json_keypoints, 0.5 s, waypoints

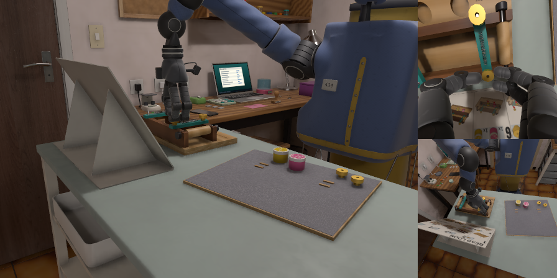R 746 -201 92, 0 0 -100, 27 96 0, 21, tips 0 -22 158, 15 21 160, -15 21 160. Base. Camera 1281 591 319, -62 -73 -29, -76 64 0
{"arm": {"points": [745.8, -200.7, 211.5, 739.9, -220.4, 91.6, 751.1, -181.1, 91.5], "thumb": [0.0, -22.5, 158.1], "index": [15.2, 20.9, 160.0], "middle": [-15.2, 21.0, 160.1]}, "base": [0.0, 0.0, 0.000]}

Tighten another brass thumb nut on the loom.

{"arm": {"points": [747.0, -199.6, 211.0, 760.2, -216.3, 91.2, 734.3, -184.4, 90.9], "thumb": [0.0, -22.4, 158.1], "index": [15.2, 20.4, 160.0], "middle": [-15.2, 20.9, 160.1]}}
